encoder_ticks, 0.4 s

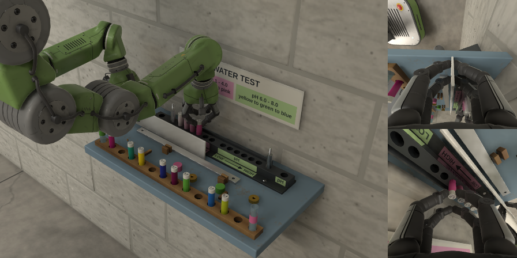R joints -2 11 43 46 162 102 16, 642 -113 75, 25 25 -93, -71 71 0, 10, tips 19 -13 146, 18 13 146, -18 6 144, -18 -6 144. L joints -2 17 23 56 163 116 -34, 577 87 25, 0 -37 -93, 100 0 0, 0, tips 18 6 146, 18 -7 146, -18 -7 146, -18 6 146. Torso joints 792. Base. Camera -230 -861 770, 63 56 -54, 66 -75 1
2020,2175,2537,2570,3897,3205,2234,10,19,-13,146,18,13,146,-18,6,144,-18,-6,144,2025,2242,2313,2683,3905,3370,1655,0,18,6,146,18,-7,146,-18,-7,146,-18,6,146,792,0,0,2048

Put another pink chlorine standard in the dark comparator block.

2020,2174,2534,2571,3898,3200,2236,0,19,-7,144,18,5,143,-18,2,142,-18,-1,142,2026,2242,2313,2683,3906,3370,1655,0,18,-10,138,18,20,129,-18,20,129,-18,-21,128,792,0,0,2048
